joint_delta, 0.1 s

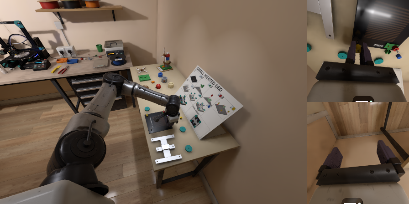R joints 68 38 -78 134 77 -100 92, 351 -121 937, 0 0 -100, -1 100 0, 94. L joints 52 78 -71 109 77 -76 29, 412 459 849, 0 1 -100, 4 100 1, 15. Torso joints 390. Base. Head 73 45. Camera 184 78 1463, 21 68 -70, 96 -29 0

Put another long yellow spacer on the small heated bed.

R500500500501500500500500 L495497497496496507500485 B500500500
